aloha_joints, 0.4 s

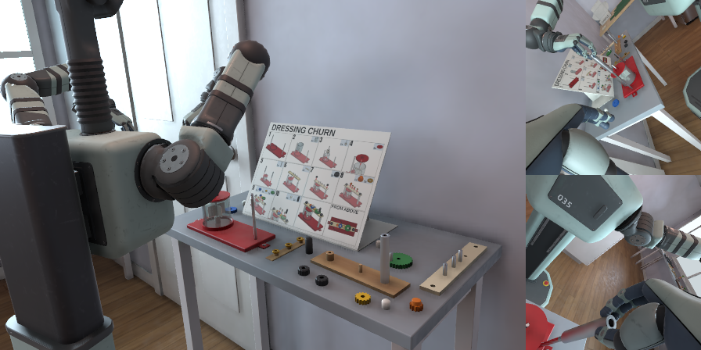R joints 133 3 45 76 -29 -80 -80, 406 55 242, -3 4 -100, -82 58 5, 10, tips 12 28 104, 20 49 104, 5 51 105, -8 36 46. L joints 157 55 27 81 75 -67 -149, 419 381 228, -1 -1 -100, -17 98 -1, 81, tips 12 11 103, 20 -90 104, 5 -89 105, -8 -34 55. Torso joints 680. Base. Camera -477 -715 469, 81 51 -27, 52 -85 -7
[2.749, 0.962, 0.471, 1.408, 1.304, -1.162, -2.600, 1.00, 0.012, 0.011, 0.103, 0.020, -0.090, 0.104, 0.005, -0.089, 0.105, -0.008, -0.034, 0.055, 2.322, 0.059, 0.789, 1.319, -0.511, -1.405, -1.399, 0.12, 0.012, 0.028, 0.104, 0.020, 0.049, 0.104, 0.005, 0.051, 0.105, -0.008, 0.036, 0.046, 0.680, 0.000, 0.000, 0.000]

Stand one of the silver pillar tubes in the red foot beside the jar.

[2.749, 0.963, 0.472, 1.408, 1.304, -1.162, -2.600, 1.00, 0.013, 0.010, 0.103, 0.020, -0.090, 0.104, 0.005, -0.090, 0.105, -0.008, -0.034, 0.055, 2.319, 0.054, 0.771, 1.328, -0.517, -1.389, -1.410, 0.00, 0.014, 0.041, 0.100, 0.019, 0.046, 0.103, 0.005, 0.043, 0.101, -0.008, 0.036, 0.046, 0.680, 0.000, 0.000, 0.000]
